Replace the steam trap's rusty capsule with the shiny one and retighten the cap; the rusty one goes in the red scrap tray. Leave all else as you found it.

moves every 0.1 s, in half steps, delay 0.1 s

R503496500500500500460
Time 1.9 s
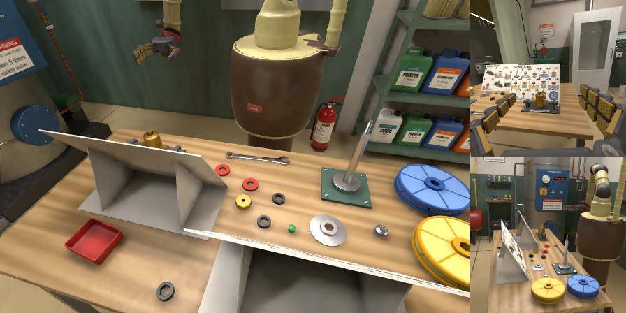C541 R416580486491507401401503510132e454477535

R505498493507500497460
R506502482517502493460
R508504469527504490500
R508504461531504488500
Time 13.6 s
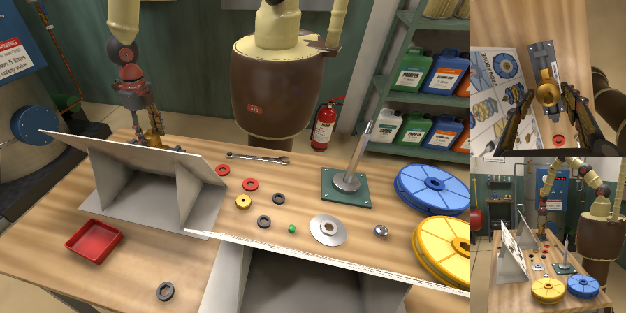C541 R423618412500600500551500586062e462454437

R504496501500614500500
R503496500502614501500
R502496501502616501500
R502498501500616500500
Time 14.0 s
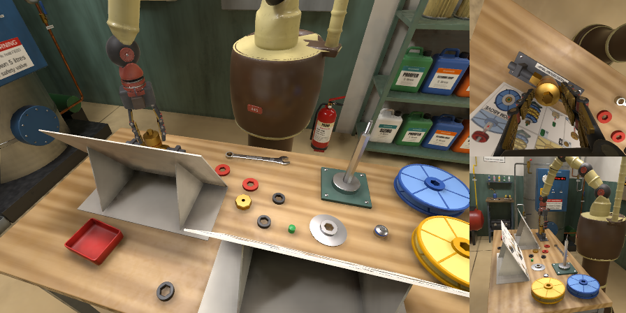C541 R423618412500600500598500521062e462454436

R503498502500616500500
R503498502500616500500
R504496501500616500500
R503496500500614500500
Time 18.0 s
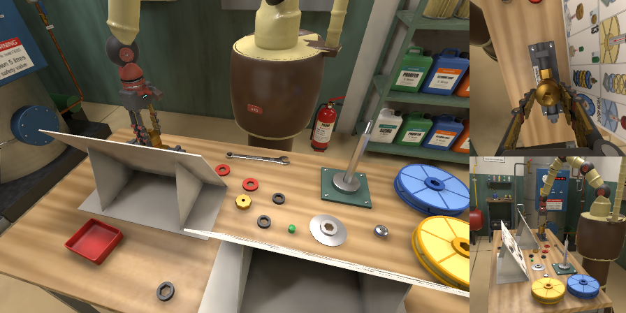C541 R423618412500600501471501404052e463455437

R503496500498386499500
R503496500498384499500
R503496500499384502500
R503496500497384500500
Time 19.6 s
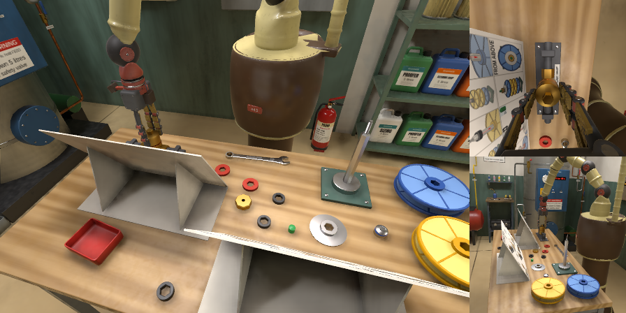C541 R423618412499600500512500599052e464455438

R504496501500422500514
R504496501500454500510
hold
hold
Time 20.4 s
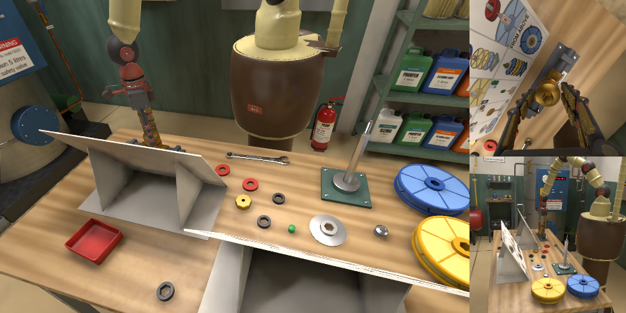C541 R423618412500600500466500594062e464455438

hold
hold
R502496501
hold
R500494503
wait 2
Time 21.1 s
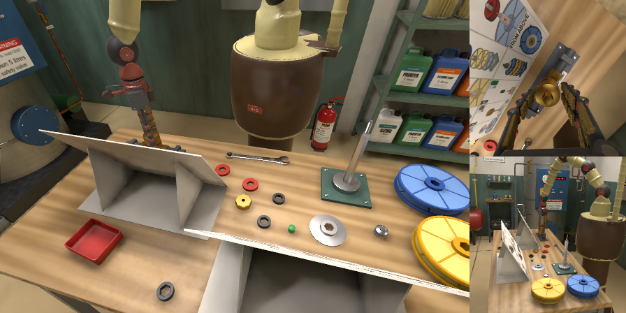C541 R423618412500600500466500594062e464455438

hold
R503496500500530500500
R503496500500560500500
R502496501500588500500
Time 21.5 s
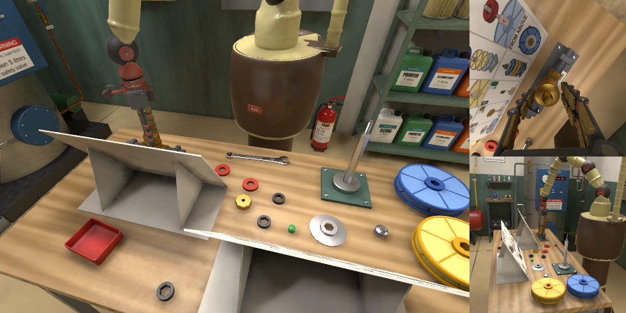C541 R422618413500600500473500596062e464455438

R502498501500606500500
R502498501500614500500
R504496501500616500500
R504496501500616500500
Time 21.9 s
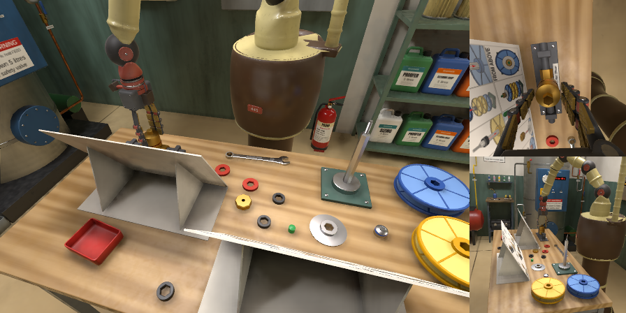C541 R422618412500600500542500591062e464455438

R503496502500616500500
R503498502500614500500
R502496501500614500500
R502496501501616498500
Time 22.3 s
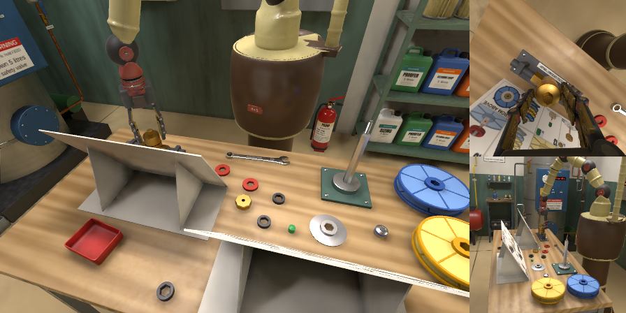C541 R422618413500600500595500530062e464455438

R502496501501616498500
R502498501500616500500
R503496500500614500500
R504496501500614500500
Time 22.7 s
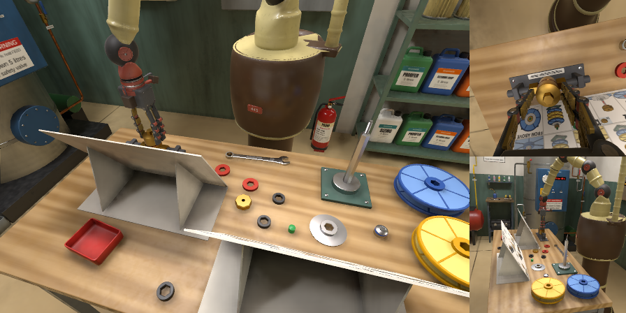C541 R422618413500600500587500450062e464455438

R503496502500616500500
R503498502500616500500
R502496501500616500500
R503496500500616500500
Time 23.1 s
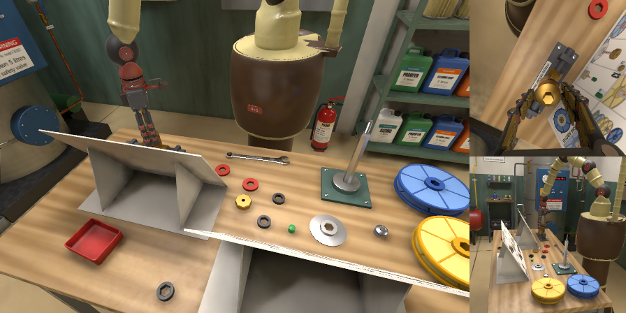C541 R422618413500600500522500402062e464455439

R503496500500616500500
R503496500500614500500
R502496501500614500500
R503496502500616500500
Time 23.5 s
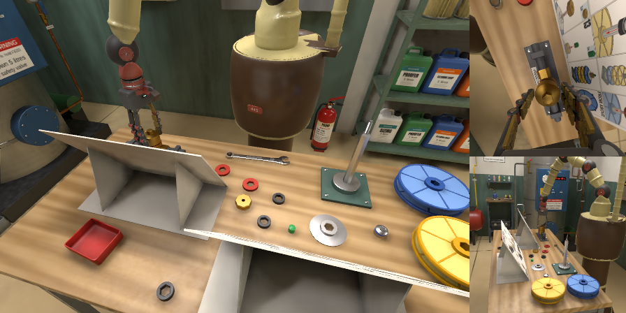C541 R422618412500600500443500418062e464455439

R503496502500616500500
R503496500500616500500
R503496500500612500500
R504498501500598500500
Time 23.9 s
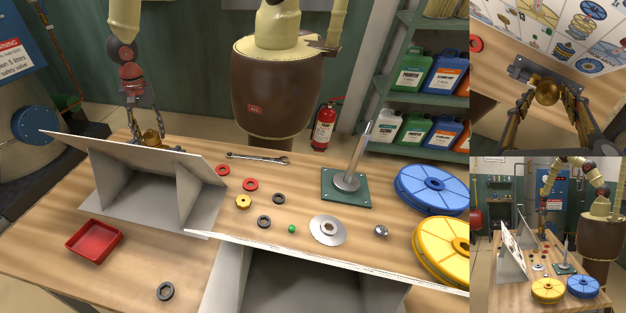C541 R422618413500600500401500487062e464455439

R503496502500578500500
R502496501500544500500
R502496501500516500500
hold
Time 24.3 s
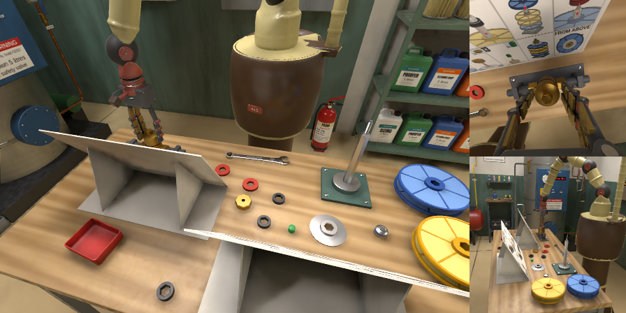C541 R422617413500600500409500542062e464455439

R503498500500500500460
R503496500500500500460
R502496501499500502460
hold
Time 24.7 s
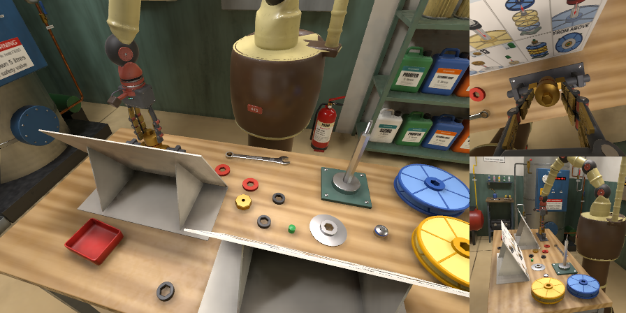C541 R422618412500600500410500543061e464456439

R503498502500500500460
R502498501500500500460
R502498501500500500490
R502498501500500500490
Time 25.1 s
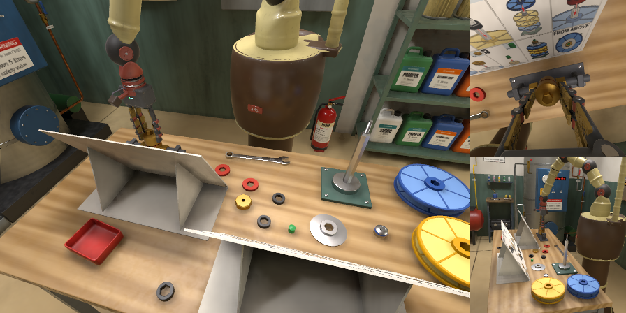C541 R423618412500600500410500543052e464455439

R502498501500494500490
R502496501500470500500
R502496501500440500500
R502494501500412500500
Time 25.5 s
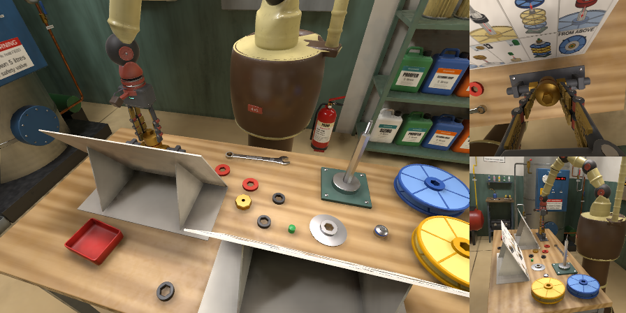C541 R423618412500600500405500530052e465455439

R502494501500396500500
R502494501499386502500
R502492501499384502500
R502492501499384502500
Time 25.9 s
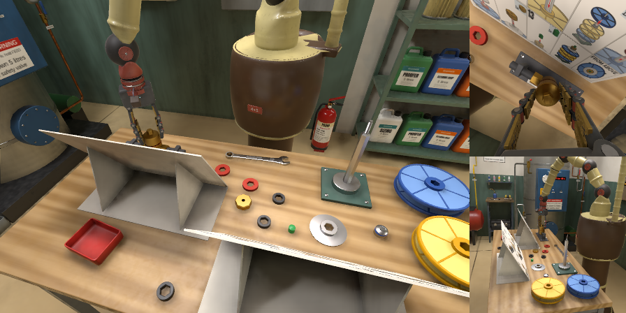C541 R423617412500600500410500457052e465455439

R502492501500384500500
R502492501500384500500
R502492501500384500500
R502492501500386500500
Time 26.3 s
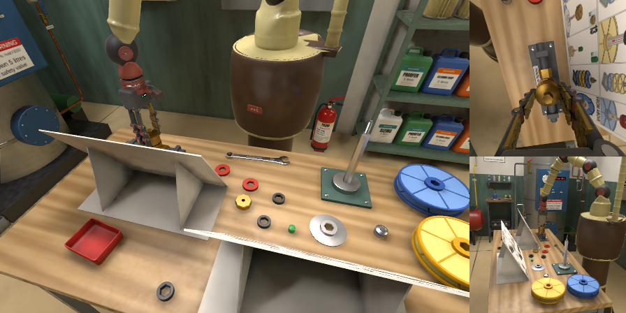C541 R422617412500600500471500404052e465455439

R502492501500384500500
R502492501500384500500
R502492501500384500500
R500492503500384500500
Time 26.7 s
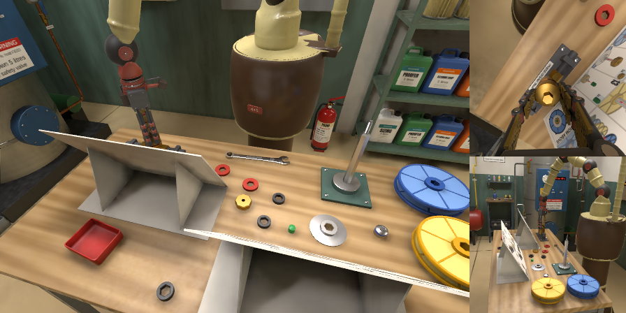C541 R422617412500600501560500420052e465456439

R500492503500384500500
R500492503500386500500
R500492503498386499500
R500492503498384499500
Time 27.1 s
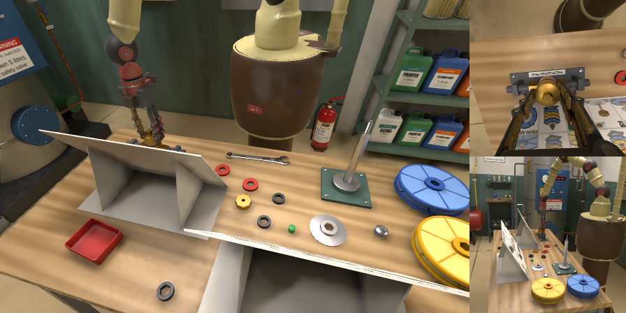C541 R423617412500600500599500489052e465456439

R500492503500384500500
R500492503502384501500
R500492503502384501500
R500492503500384500500
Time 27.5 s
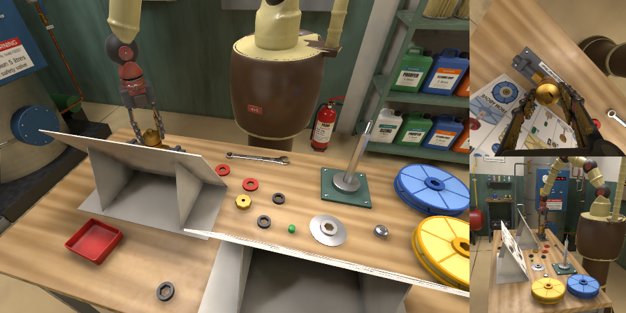C541 R423617412500600500581500558052e465456439

R500492503499384502500
R500492503499384502500
R500492503499388502500
R502494501500402503500
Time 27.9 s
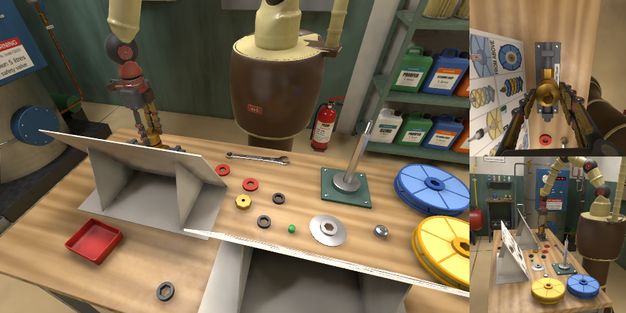C541 R423617413500600500512500599052e466455440

R502494501500422503500
R502494501500454500500
R502494501500484500500
hold
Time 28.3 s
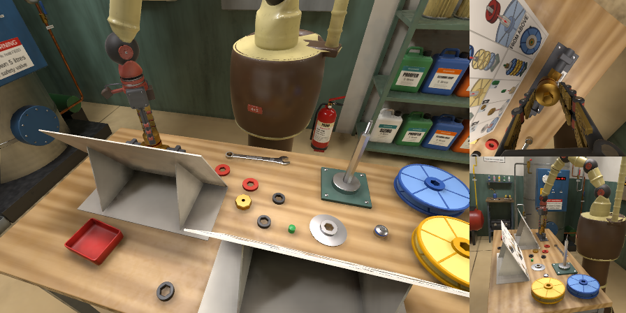C541 R423617413500600500466500594052e466455440

hold
R502476501
R502458504
R507444515500502500500
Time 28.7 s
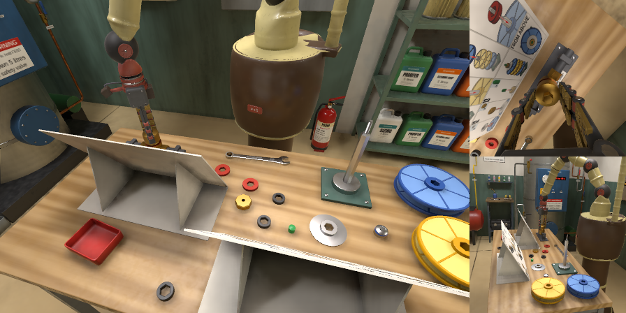C541 R422615413500600500466500594052e466455440

R520446531500504500500
R532462559500508500500
R543490582501512498500
R543526585501514498500
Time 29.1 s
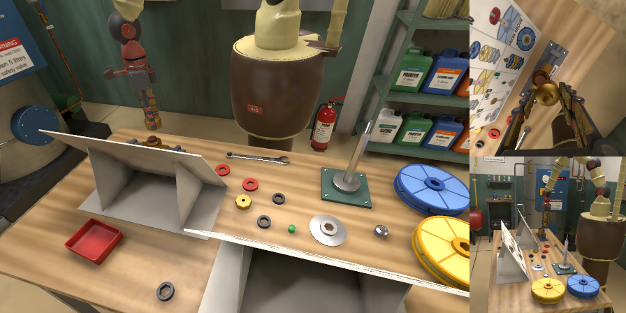C541 R426606421499600500470500595052e472446446

R533554570500512500500
R523580543
R512592518503502500500
R505586503
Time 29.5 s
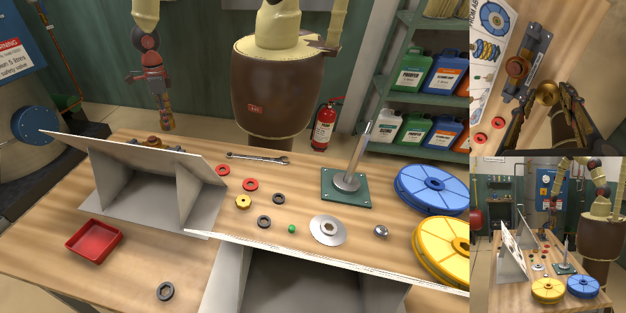C541 R432622434500600500476500597052e464454449

R504574501
R503554502
R503538502
R502520501
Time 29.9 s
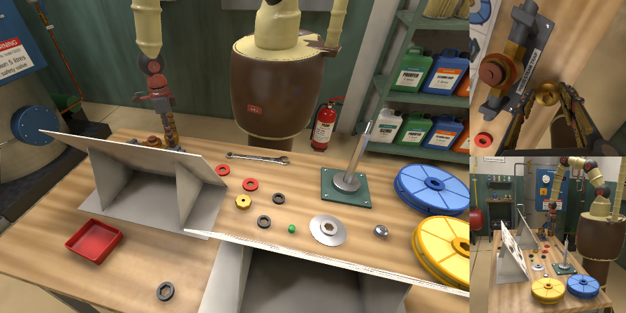C541 R432635434500600501476500597052e459464446

R502510501499500502514
R503502500
hold
hold
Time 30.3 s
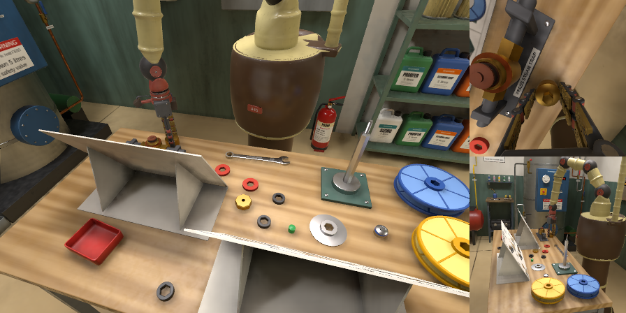C541 R432638434500600500476500597052e457467445

hold
hold
hold
hold
R503476502
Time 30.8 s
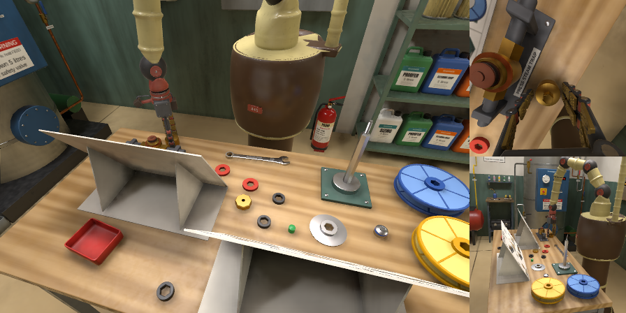C541 R432638433500600500476500597066e457467445

R503452502500500500480
R502422501
R501404498
R497394493
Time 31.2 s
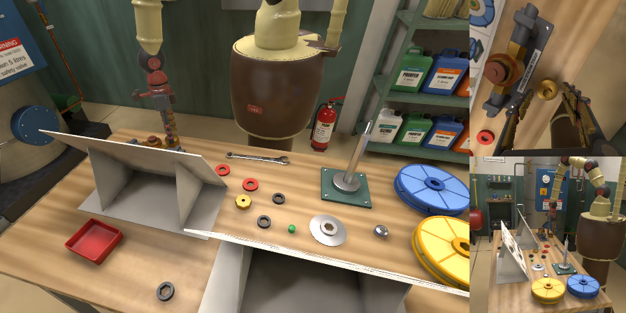C541 R433629434500600500476500597066e461460447

R494398484501498498500
R481424454501494498500
R466454427500488500500
R461484413500486500500
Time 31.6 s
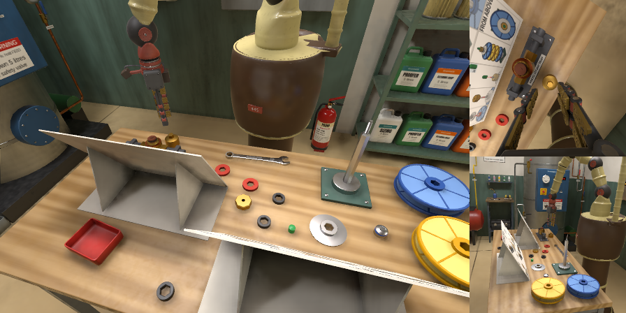C541 R431610430499600500475500597046e471446450

R464502420498488499500
R475518445498492499500
R488530472
R499532492
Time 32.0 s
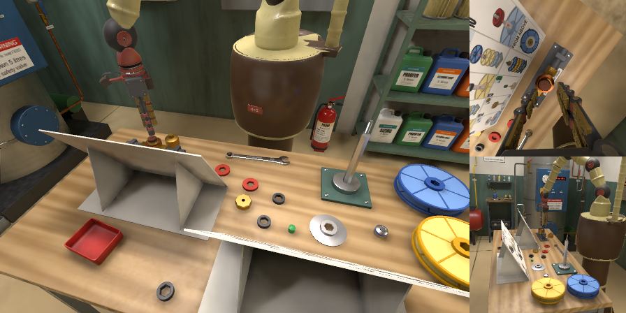C541 R423610414500600500467500594046e469451443

R504528498499500502500
R504518501
R503510500
hold
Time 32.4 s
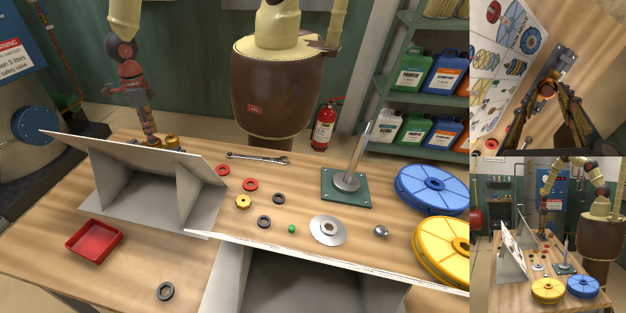C541 R422617413500600500466500594046e466456440

hold
hold
R502496501500500500490
R503498500500500500460
R501498498500500500460
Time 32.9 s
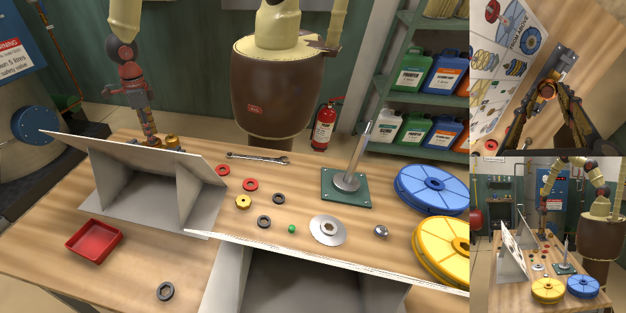C541 R422617413500600500466500594046e466456440

R503498500500500500460
hold
R503496502500500500460
R502496501499500502462
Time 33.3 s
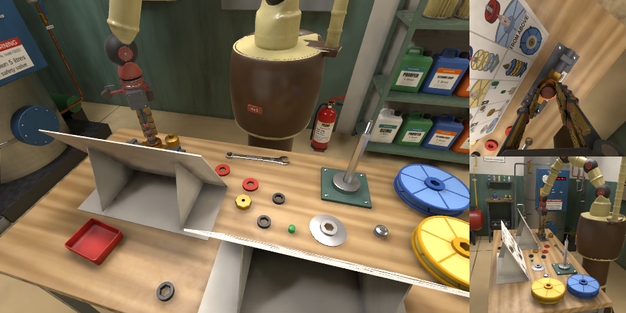C541 R422617412500600500466500594034e466456440

hold
R503496500500500500500
hold
hold
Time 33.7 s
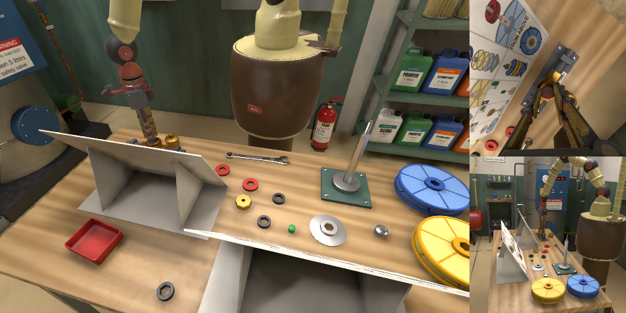C541 R422617412500600500466500594028e466456440

hold
R503496502
hold
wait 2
R503476500
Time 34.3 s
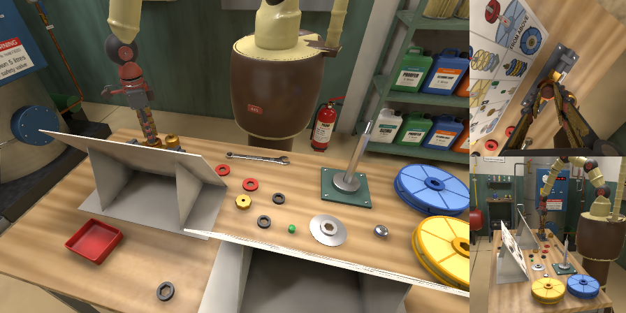C541 R422617412500600500466500594028e466456440

R501454498499498502500
R499426487494498508500
R500410476490496515500
R497404459485494524500
